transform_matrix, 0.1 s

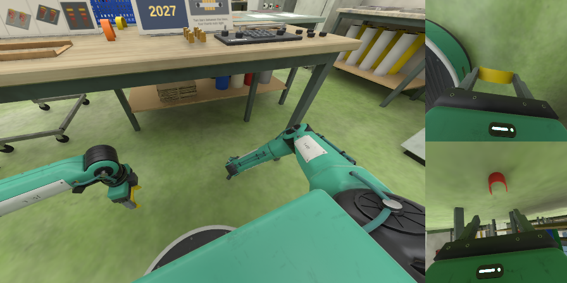R 599 -435 119, 51 -60 -61, 76 65 -1, 78. L 451 155 401, 0 1 -100, 100 -9 0, 78. Base. Head -23 46. Camera 128 -32 922, 64 -27 -72, -39 -92 0
right matrix: -0.408 0.756 0.512 0.599 0.456 0.655 -0.603 -0.435 -0.791 -0.012 -0.612 0.119; gripper: 0.078
left matrix: 0.087 0.996 -0.003 0.451 0.996 -0.086 0.007 0.155 0.007 -0.004 -1.000 0.401; gripper: 0.078
base: 0.000 0.000 0.000
head: -0.398 0.799

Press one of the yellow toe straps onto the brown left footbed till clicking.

right matrix: -0.407 0.719 0.563 0.615 0.416 0.695 -0.587 -0.445 -0.813 -0.004 -0.582 0.093
left matrix: 0.086 0.996 -0.004 0.451 0.996 -0.086 0.007 0.155 0.007 -0.005 -1.000 0.400; gripper: 0.070
